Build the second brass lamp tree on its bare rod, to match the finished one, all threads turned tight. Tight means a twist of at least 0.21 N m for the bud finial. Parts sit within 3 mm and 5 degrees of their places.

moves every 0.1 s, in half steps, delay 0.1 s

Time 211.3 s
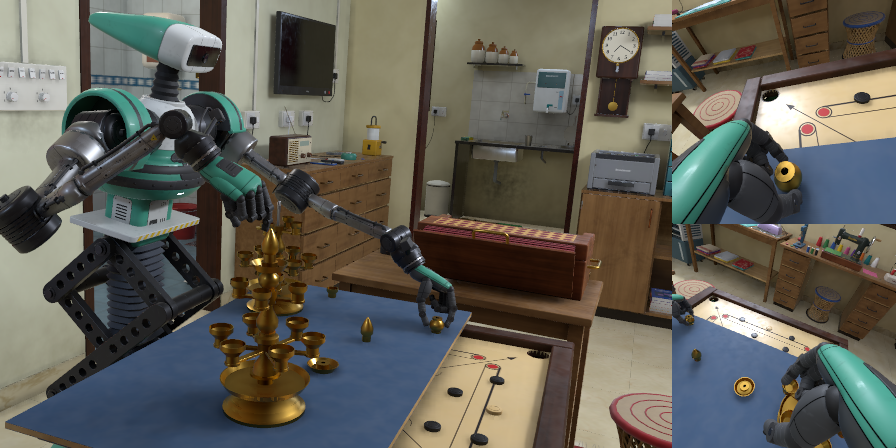C512 R463564554513593533593500463028t515517624i515577626m506543574r490540566l479539559e363567547 L565634631499593464400500503019t515477624i515429625m506457574r490460566l479461559e476571700

Lt500496500
L500500500t500498500
Lt500493498i500508498m500500499r500500499l500500499
Lt501486496i501516497m500500497r500500497l501500497
L500500500t501480494i502520495
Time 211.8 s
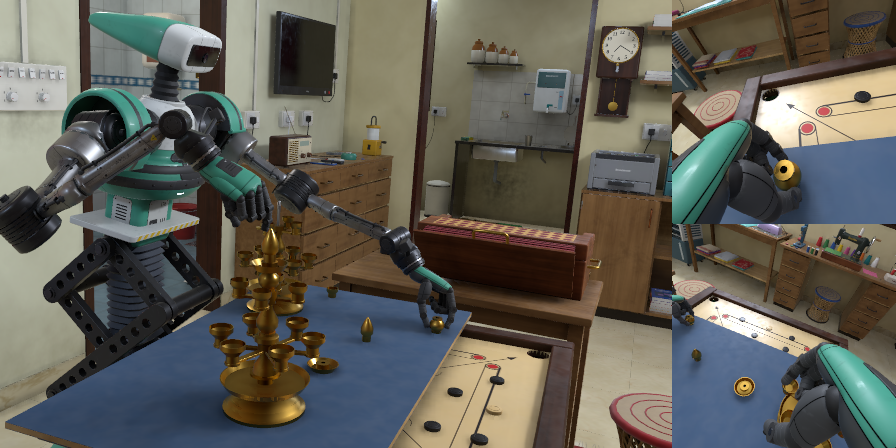C512 R463564554513593534593500463028t515517624i515577626m506543574r490540566l479539559e363567547 L565634631499594465400500503016t515473624i515429625m506457574r490460566l478461559e476571700

Lm500500497r500500497l501499497
Lt502481494i503518495m500500497r500500497l501499497
Lm500500497
L500498502m500500497r500500497l500500498
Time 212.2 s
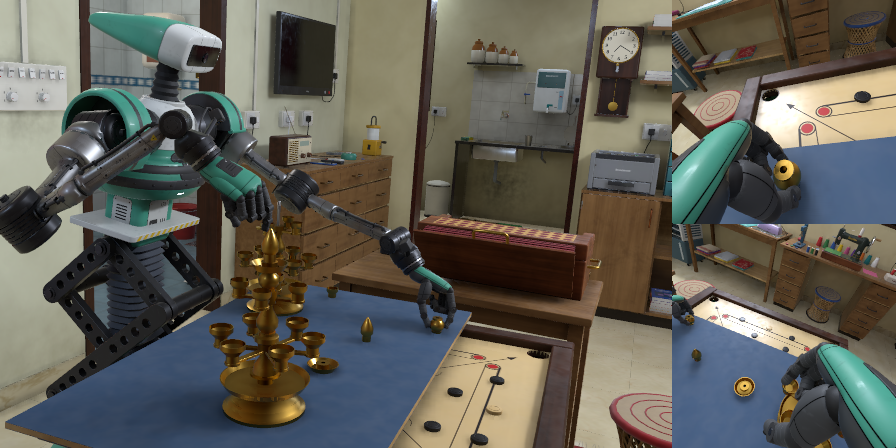C512 R463564554513593534593500463028t515517624i515577626m506543574r490540566l479539559e363567547 L565634631499594465400500503014t515472624i516430625m507457570r490460562l479460555e476571700

L500488500i502519495m500500497r500500497l500500498
L498474502
L496458501m500500497r500499497l500499498
L491448502500504500500
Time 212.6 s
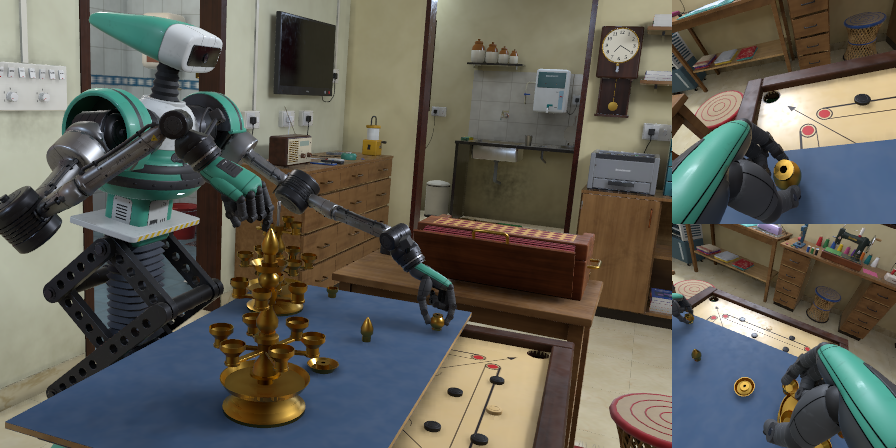C512 R463565554513593534593500464028t515517624i515577626m506543574r490540566l479539559e363567547 L565631631499594465400500503014t515472624i516430625m507457567r490460559l479460553e476571701

L483434505500512500500
L472422506500522500500t502482495m500499498r500499499l500499499e510492559
L457412511500530500500e509488571
L444410515500536502500
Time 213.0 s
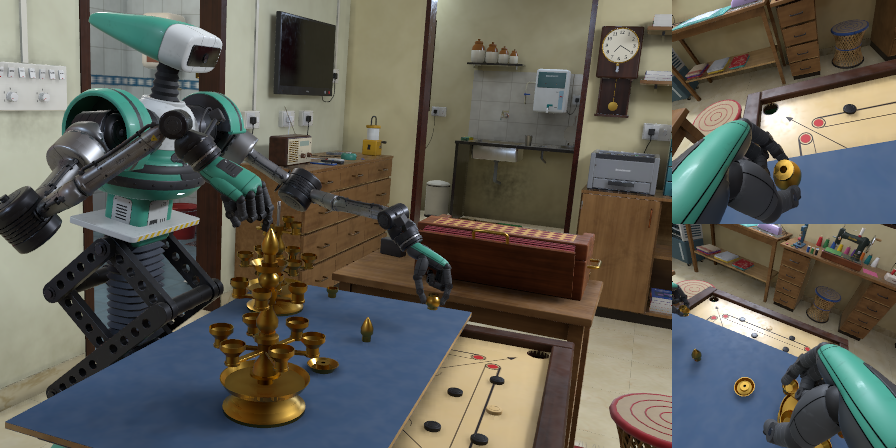C512 R463565554513593534593500464028t515517624i515577626m506543574r490540566l479539559e363567547 L561618632496594465401501513015t515472624i516430625m507456564r490459557l478459552e477571710

L435416517500540502500m500499499r499499499
L433424517500540502500
L431432516500540502500
L429440518500542502500
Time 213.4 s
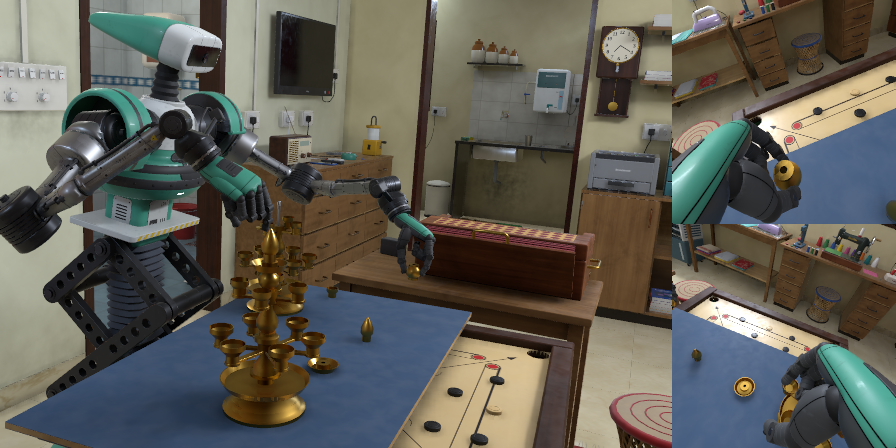C512 R463564554513593534593500464028t515517624i515577626m506543574r490540566l479539559e363567547 L548602635487594467407500538015t515473624i516430625m507455563r490458556l478458551e478568724

L429446518500542502500
L429448518500540502500
L429450516500540502500
L429454516500542502500
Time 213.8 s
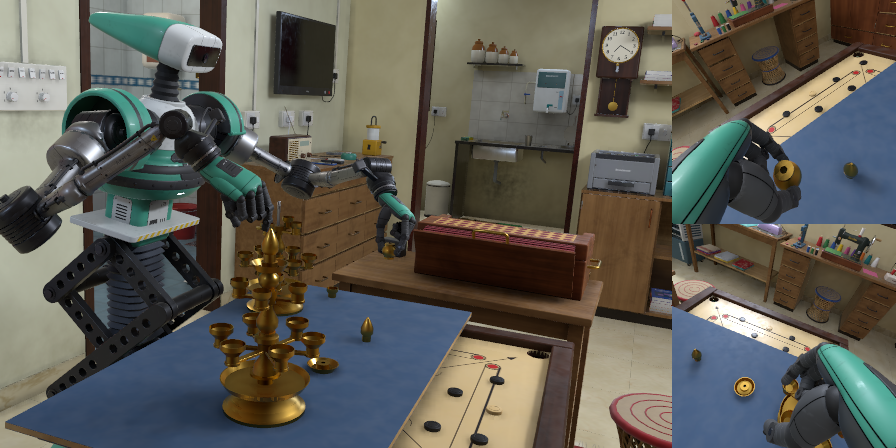C512 R463564554513593534593500464028t515517624i515577626m506543574r490540566l479539559e363567547 L533591639478594472421500562015t515473624i516430625m507455563r490458556l478458551e476566733

L429456518500542502500e498484530
L427458517500540500500
L425458517500540500500
L423458516500540502500
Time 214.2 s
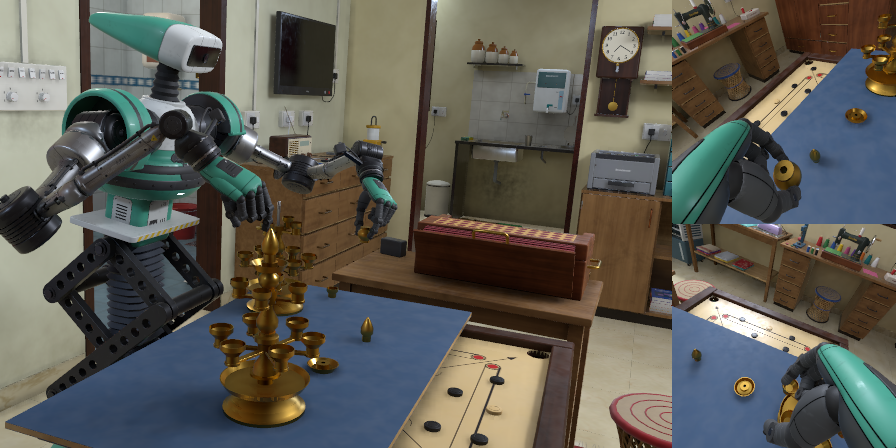C512 R463564554513593534593500464028t515517624i515577626m506543574r490540566l479539559e363567547 L518583642472594479441500581015t515473624i516430625m507455563r490458556l478458551e476564740

L423458518500540502500
L421458518500540502500
L416458519500540502500
L412456520500540502500
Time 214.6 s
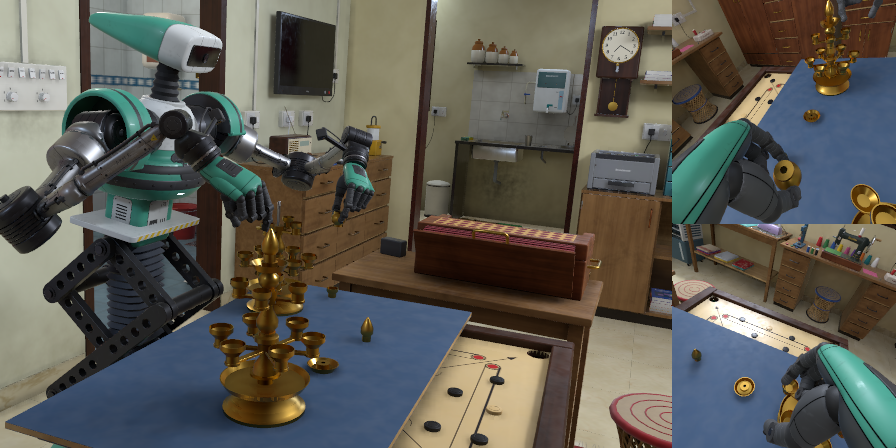C512 R463564554513593534593500464028t515517624i515577626m506543574r490540566l479539559e363567547 L502575646467594488466500594015t515473624i516430625m507455563r490458556l478458551e475562743

L407454523500540502500
L405454525500540502500
L409460526500534502500
L419468524500526502500e496488518
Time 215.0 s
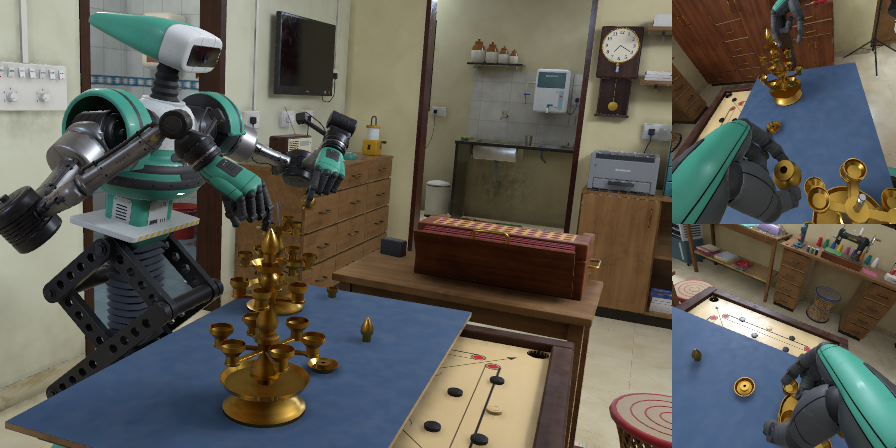C512 R463564554513593534593500464028t515517624i515577626m506543574r490540566l479539559e363567547 L483566651465594497492500600015t515473624i516430625m507455563r490458556l478458551e474561746

L436480523500516502500
L455490519
L475496511
L491498504
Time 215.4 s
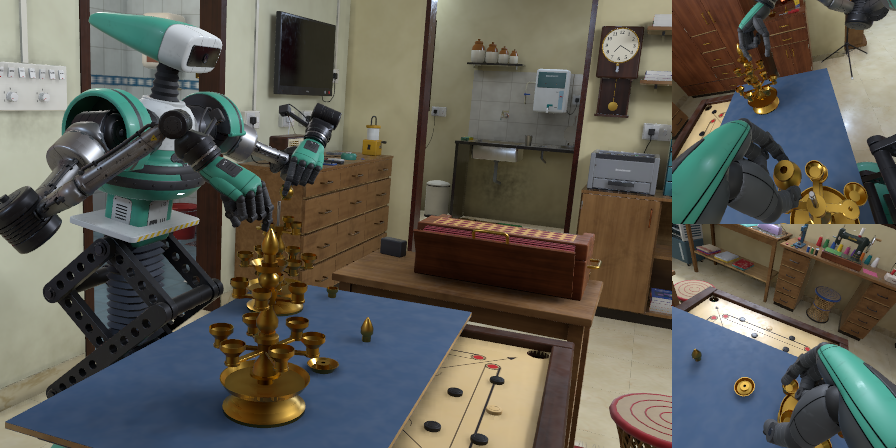C512 R463564554513593534593500464028t515517624i515577626m506543574r490540566l479539559e363567547 L471563655465594500501500600015t515473624i516430625m507455563r490458556l478458551e472559750

hold
hold
hold
L491498512500500498500
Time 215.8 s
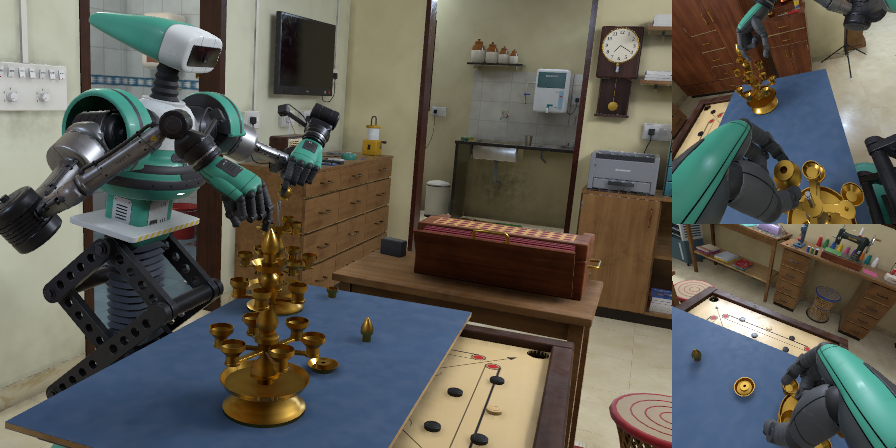C512 R463564554513593534593500463028t515517624i515577626m506543574r490540566l479539559e363567547 L471563656464593500501500600015t515473624i516430625m507455563r490458556l478458551e472559751

L482498525
L480502528498500498500
L485506521498500498500
L492506510
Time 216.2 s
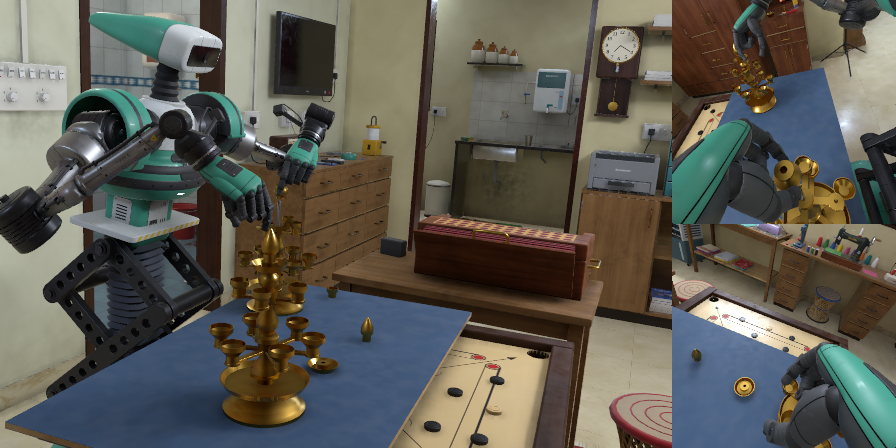C512 R463564554513593534593500464028t515517624i515577626m506543574r490540566l479539559e363567547 L468564660466594500501501600015t515473624i516430625m507455563r490458556l478458551e469558755

hold
hold
L500498500
hold
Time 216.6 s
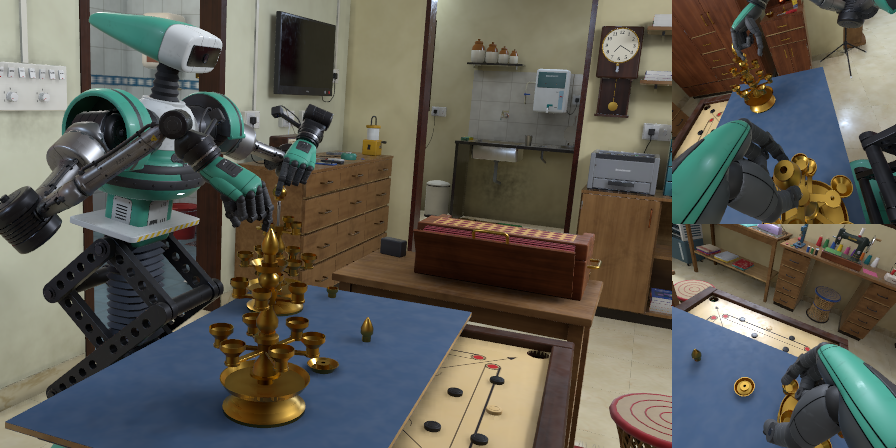C512 R463564554513593534593500463028t515517624i515577626m506543574r490540566l479539559e363567547 L467564661466594500501501600015t515473624i516430625m507455563r490458556l478458551e468557757

L500500502
L500506502
L500510502
L500510500
L500506500
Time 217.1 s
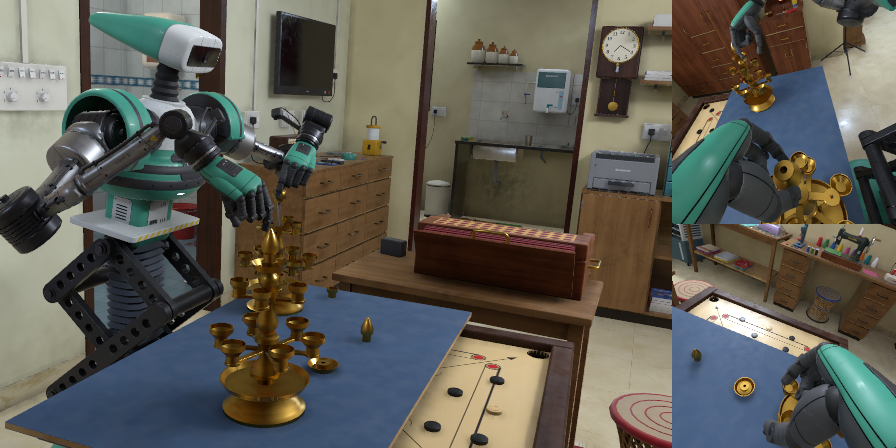C512 R463564554513593534593500464028t515517624i515577626m506543574r490540566l479539559e363567547 L467566661466594500501501600015t515473624i516430625m507455563r490458556l478458551e467557758

L500504500
hold
hold
L500500500
L500516500
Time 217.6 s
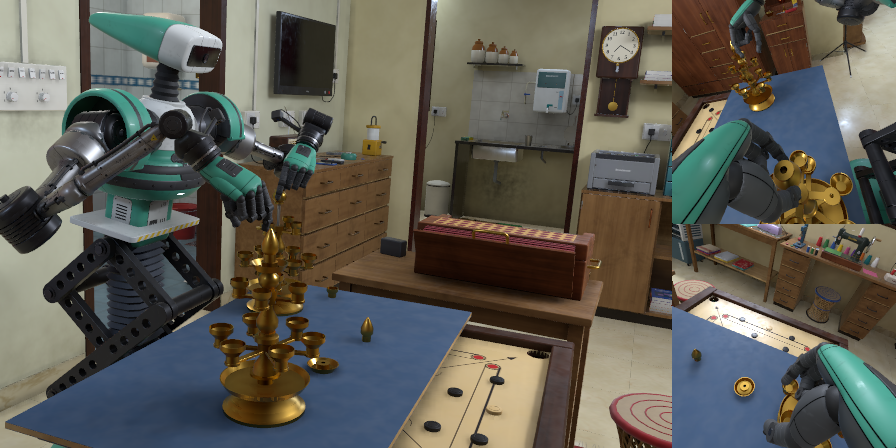C512 R463564554513593534593500463028t515517624i515577626m506543574r490540566l479539559e363567547 L467567661466594500501501600015t515473624i516430625m507455563r490458556l478458551e467558758

L500534500
L500544500
L500544500
L500538500
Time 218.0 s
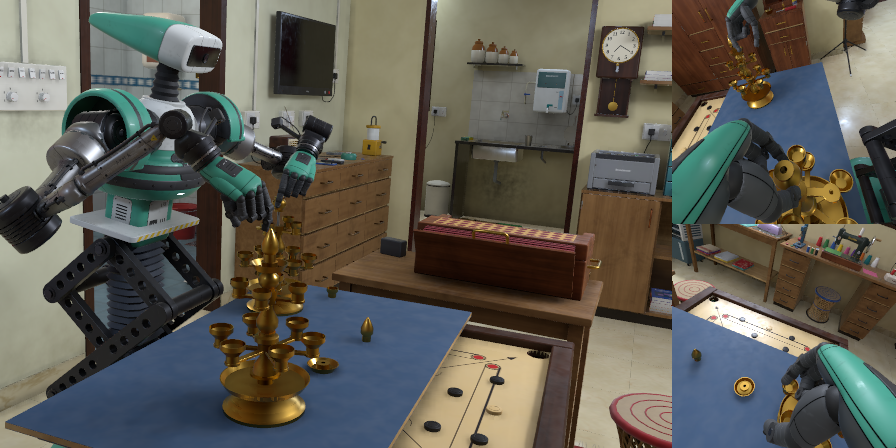C512 R463564554513593534593500464028t515517624i515577626m506543574r490540566l479539559e363567547 L467573661466594500501501600015t515473624i516430625m507455563r490458556l478458551e465559760

L500530502
L500520502
L500514500
L500508500
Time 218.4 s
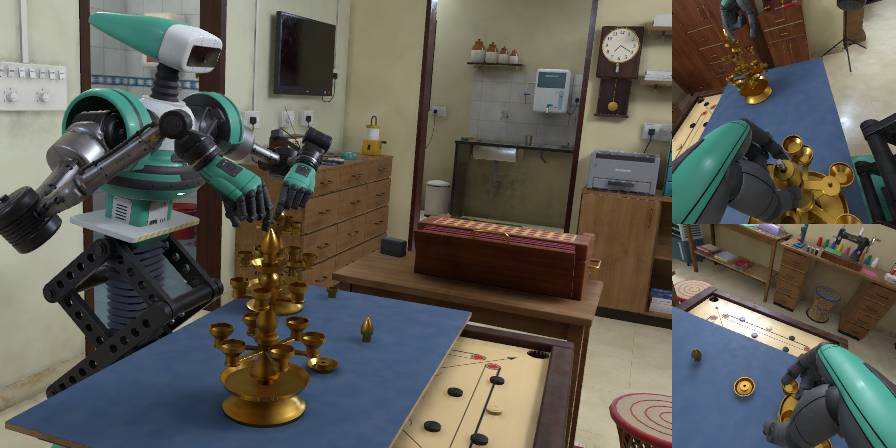C512 R463564554513593534593500463028t515517624i515577626m506543574r490540566l479539559e363567547 L467579661466594500501501600015t516472624i516430625m507455563r490458556l478458551e463560761

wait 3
Lt501490498i501509498
L500498500t500499500i500500501
Lt500501500i500499500
L502494500t500501500i500499500
L510476500t500502499i500498499
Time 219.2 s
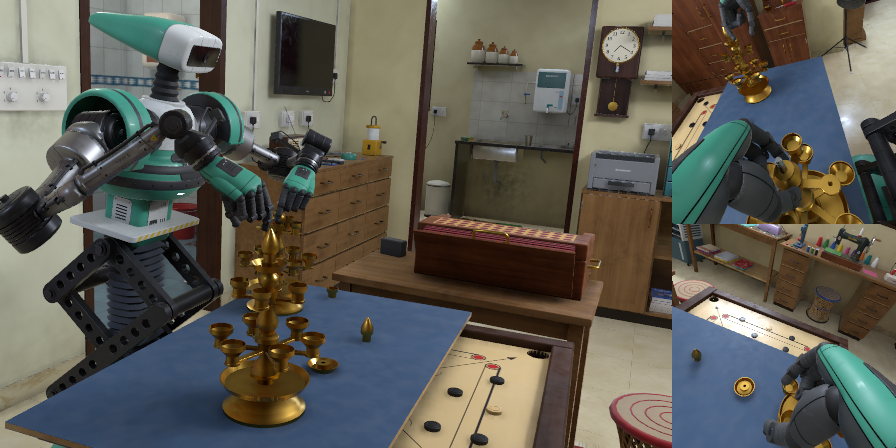C512 R463564554513593534593500463028t515517624i515577626m506543574r490540566l479539559e363567547 L467580661466594500501501600018t515474624i516428626m507455563r490458556l478458551e462560761

L522454503498498500500t500499500i500501500
L541436511498492502500t500506500i500496500m500501502r500501501l500501501
L559430521499484506500t500509500i500494500m500501505r501503503l500500503
L578446535498476510500t500509500i500495500m500501506r500501506l501502505
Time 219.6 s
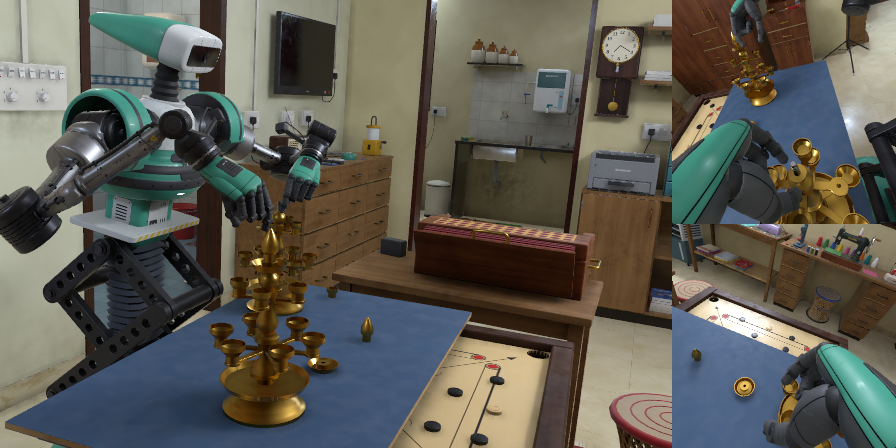C512 R463564554513593534593500463028t515517624i515577626m506543574r490540566l479539559e363567547 L472573662466594498499502600019t515475624i516427625m507455563r490458556l478458551e465559760

L590470546498472510500m500500506r500501505l500501503
L597490551496470509500m500500506l501503504
L599496554496468511500m500500505r500500502l501501503
L599500554496466511500r500500502l501501503
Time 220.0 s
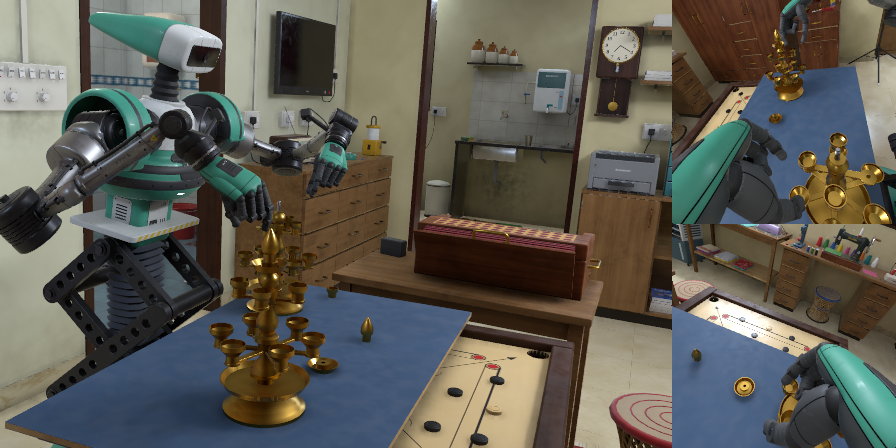C512 R463564554513593534593500463028t515517624i515577626m506543574r490540566l479539559e363567547 L489565670461591489481503598030t515484624i516422625m507456570r490460562l478460556e464555763

L599500554498464512500r500500502
L599500554498464512500m500500501r500500502l500500501
L599498554498466510500r500500502
L597500553498468510500
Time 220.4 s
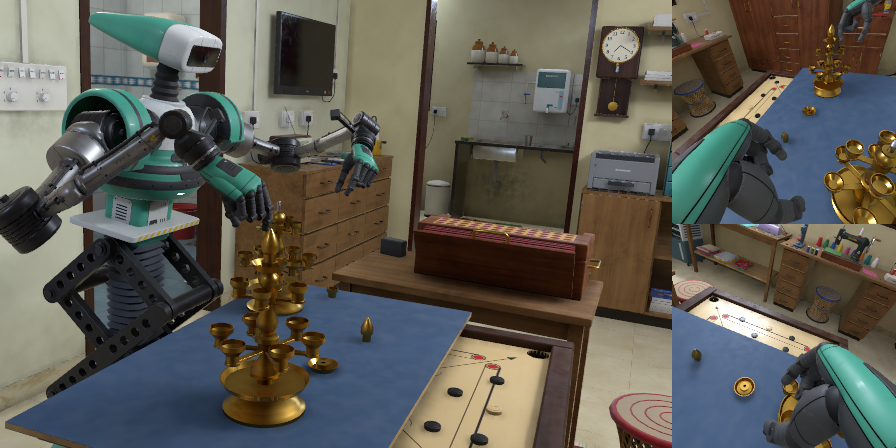C512 R463564554513593534593500463028t515517624i515577626m506543574r490540566l479539559e363567547 L509565680457587477457503590030t515484624i516422625m507456574r490460565l479461559e462553765

L597502553498468510500l500500501e515494487
L597500551496470509500
L596500551496474507500
L587502545499482504500
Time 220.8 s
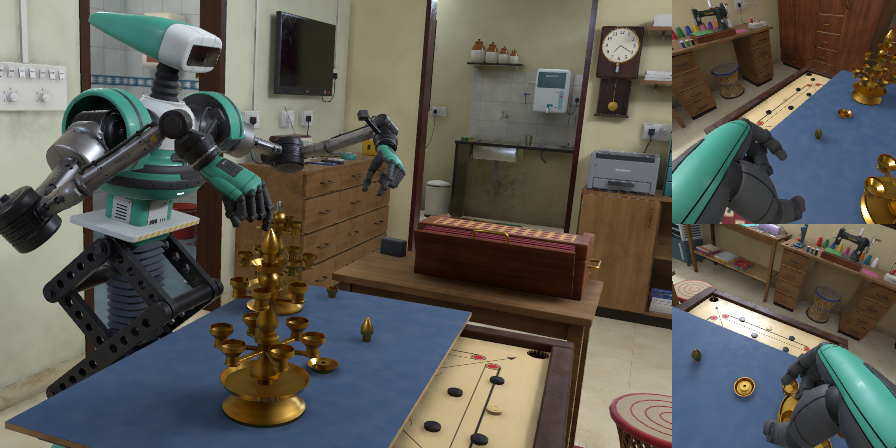C512 R463564554513593533593500463028t515517624i515577626m506543574r490540566l479539559e363567547 L529564691457583465438501578030t515484624i516422625m507456574r490460566l478461560e465552762

L574500536502488502500
L543500519
L515500505
L500500500
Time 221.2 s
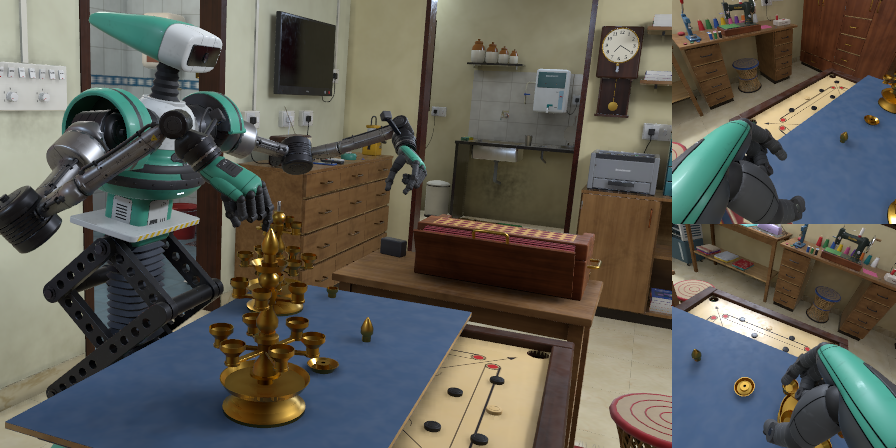C512 R463565554513593533593500463028t515517624i515577626m506543574r490540566l479539559e363567547 L544564698458581460431500572030t515484624i516422625m507456574r490460566l478461560e471552755

hold
hold
B500498500
B498493500
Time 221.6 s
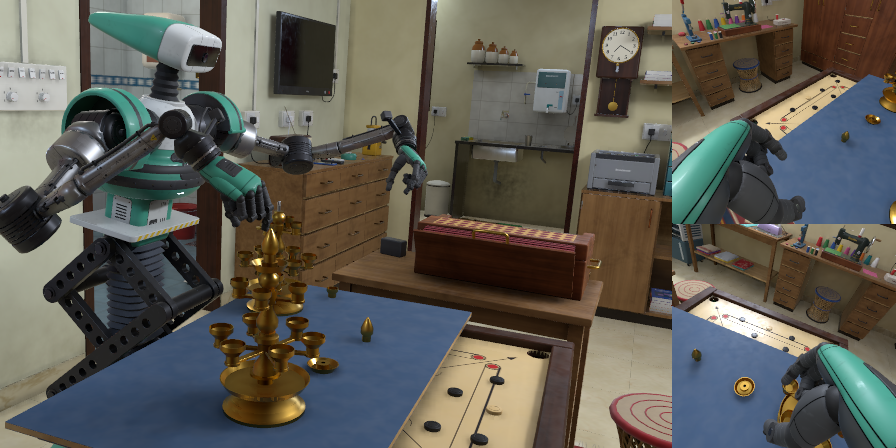C512 R463564554513593533593500464028t515517624i515577626m506543574r490540566l479539559e363567547 L544564698458582461431500572030t515484624i516422625m507456574r490460566l478461560e472552755

B495486500
L497496495 B493479500
B491472500
B488466500
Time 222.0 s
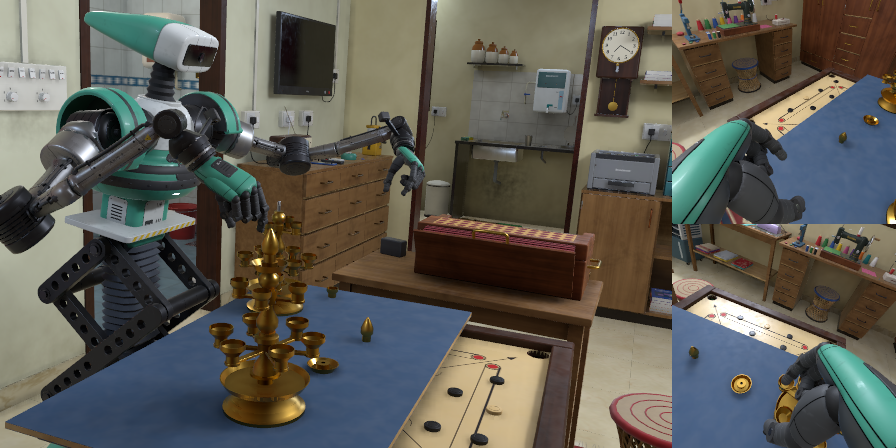C512 R460564551513593533593500464028t515517624i515577626m506543574r490540566l479539559e359567543 L541565695458582460431500572030t515484624i516422625m507456574r490460566l478461560e468552751

B486460500
B484455500
B483450500
B482447500
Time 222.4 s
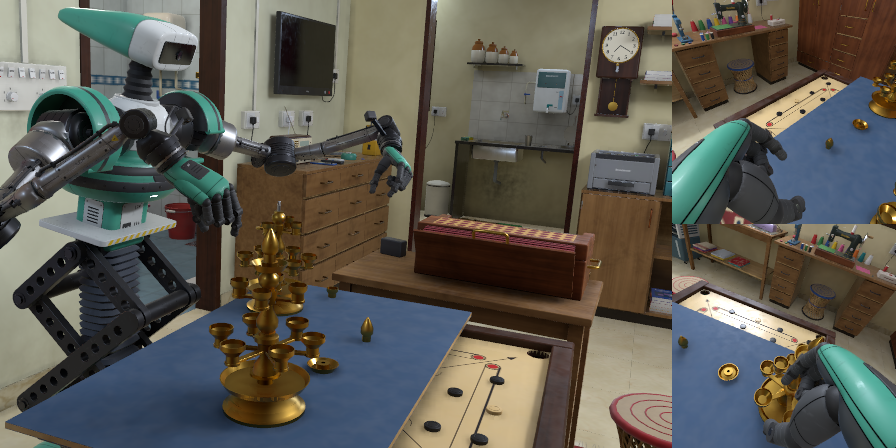C512 R449564538513593533593500463028t515517624i515577626m506543574r490540566l479539559e349567530 L530565682458582461431500572030t515484624i516422625m507456574r490460566l478461560e458552739

B482445500
B481444500
B481444500
B481446500
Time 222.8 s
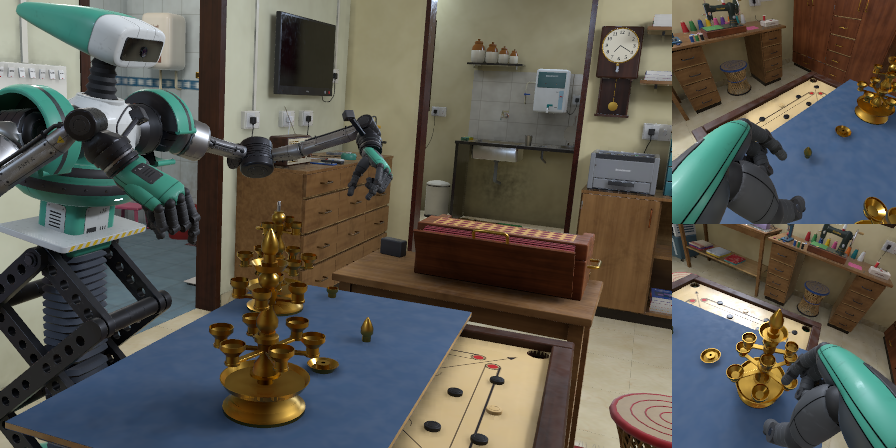C512 R434564520513593534593500463028t515517624i515577626m506543574r490540566l479539559e334567512 L515565663458582461431500572030t515484624i516422625m507456574r490460566l478461560e443552721

B482448500
B483451500
B485455500
B486461500
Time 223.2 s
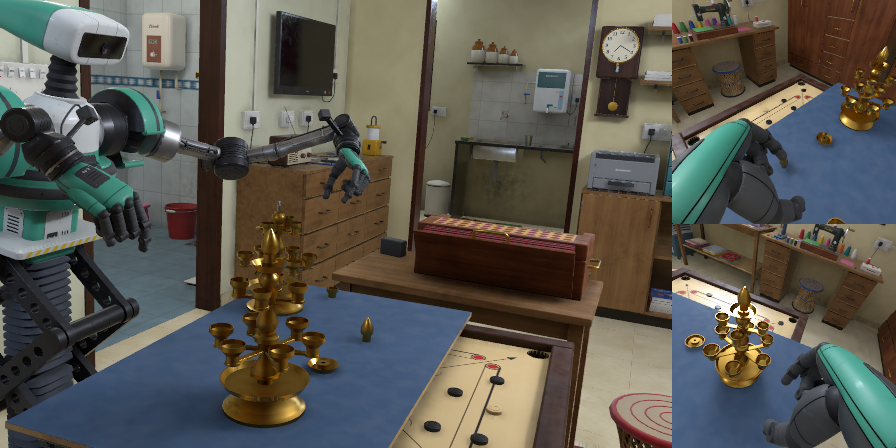C512 R419564502513593534593500464028t515517624i515577626m506543574r490540566l479539559e319567495 L500564646459582461431500572030t515484624i516422625m507456574r490460566l478461560e428552703

B488466500
B491473500
B493480500
B496488500
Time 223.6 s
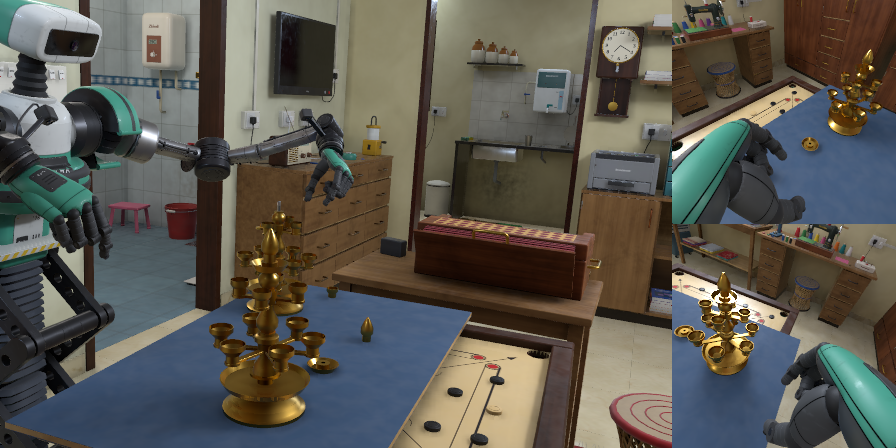C512 R409564491513593534593500464028t515517624i515577626m506543574r490540566l479539559e310567484 L491564635459582461431500572030t515484624i516422625m507456574r490460566l478461560e419552692

hold
hold
hold
hold
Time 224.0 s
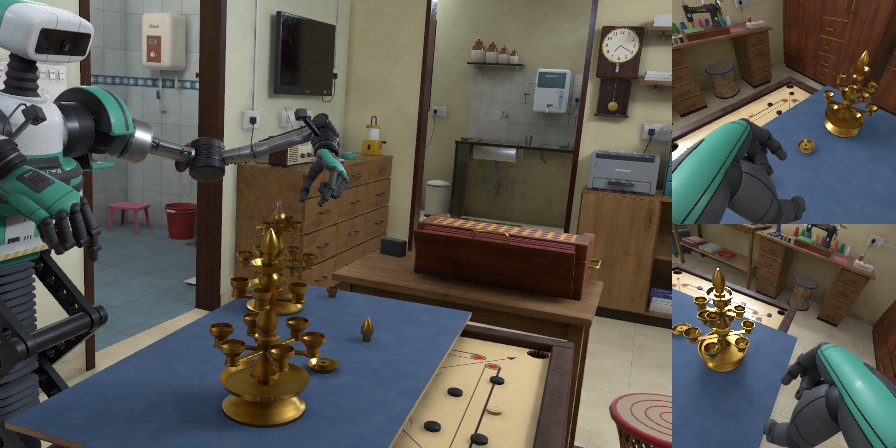C512 R408564488513593534593500463028t515517624i515577626m506543574r490540566l479539559e308567481 L489564632459582461431500572030t515484624i516422625m507456574r490460566l478461560e417552689

hold
hold
hold
hold
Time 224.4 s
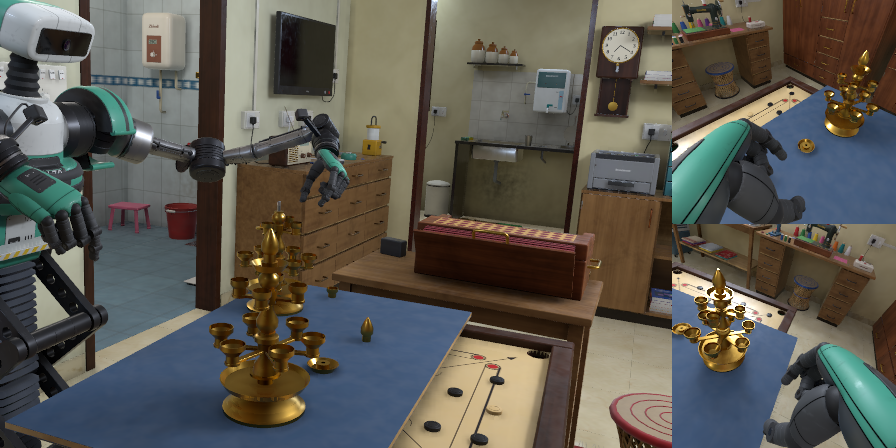C512 R408564488513593534593500463028t515517624i515577626m506543574r490540566l479539559e308567481 L489564632459582461431500572030t515484624i516422625m507456574r490460566l478461560e417552690

L524502513
L547506528500498500500
L563516548500488500500
L566530567500478500500
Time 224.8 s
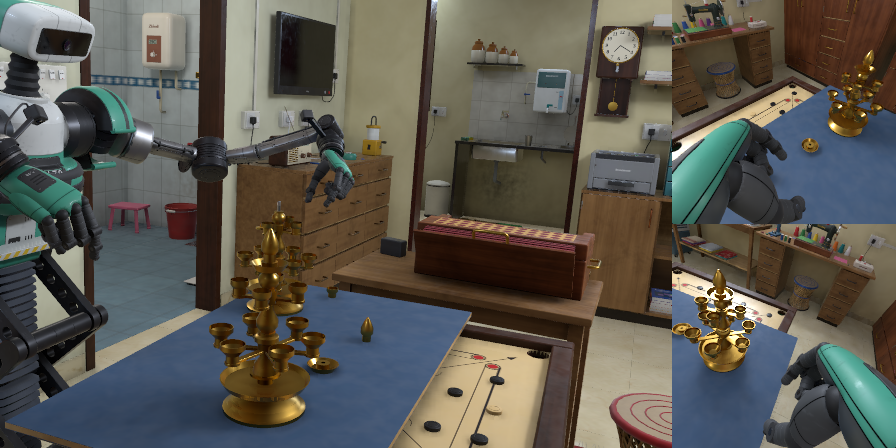C512 R408564489513593533593500463028t515517624i515577626m506543574r490540566l479539559e308567481 L493565635459582460431500572030t515484624i516422625m507456574r490460566l478461560e420550686

L556544581500470500500
L541554588500466498500
L526562591502464498500
L512566590502462498500
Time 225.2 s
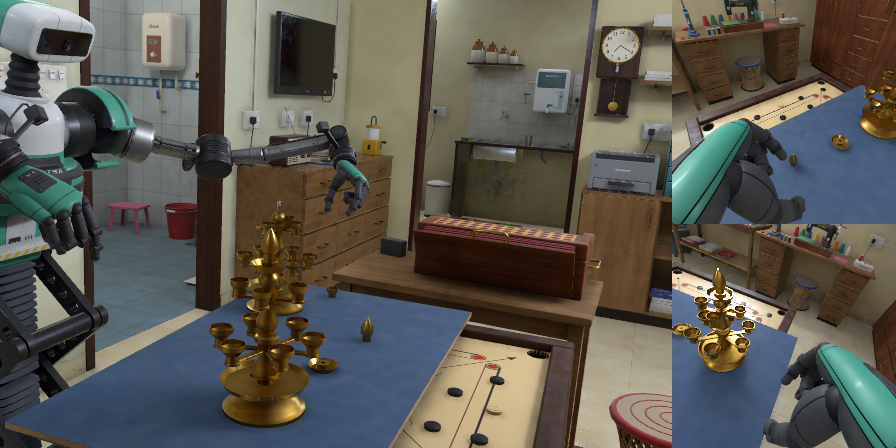C512 R408564489513593533593500463028t515517624i515577626m506543574r490540566l479539559e308567481 L505573650466582453419500558030t515484624i516422625m507456574r490460566l478461560e421549685

L503568584500460500500
L495568583500460500500e440518563
L489568580500460500500
L485570579500460500500
